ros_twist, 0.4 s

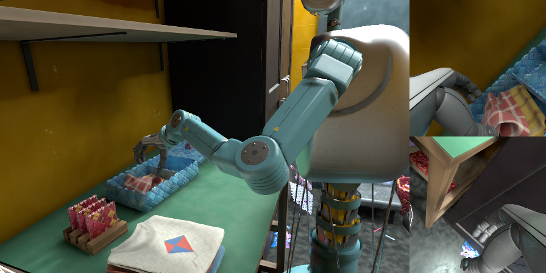R 140 -401 733, -34 0 -94, 94 0 -34, 42, tips 15 18 124, 21 75 126, 4 75 125. L 579 275 913, 31 -4 -95, -94 13 -31, 58, tips 15 -10 124, 22 -84 126, 4 -83 125. Base. Camera 83 973 1258, 38 -88 -30, -92 -38 -5

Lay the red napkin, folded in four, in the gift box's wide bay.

right_twist: {linear: {x: 0.000, y: 0.000, z: 0.000}, angular: {x: 0.00, y: 0.00, z: 0.00}}
right_gripper: {position: 0.042}
right_thumb: {thumb_x: 0.000, thumb_y: 0.000, thumb_z: 0.000}
right_index: {index_x: 0.000, index_y: 0.000, index_z: 0.000}
right_middle: {middle_x: 0.000, middle_y: 0.000, middle_z: 0.000}
left_twist: {linear: {x: 0.063, y: 0.013, z: 0.003}, angular: {x: 0.06, y: 0.43, z: 0.00}}
left_gripper: {position: 0.060}
left_thumb: {thumb_x: 0.000, thumb_y: 0.000, thumb_z: 0.000}
left_index: {index_x: 0.000, index_y: 0.000, index_z: 0.000}
left_middle: {middle_x: 0.000, middle_y: 0.000, middle_z: 0.000}
cmd_vel: {linear: {x: 0.000, y: 0.000}, angular: {z: 0.000}}
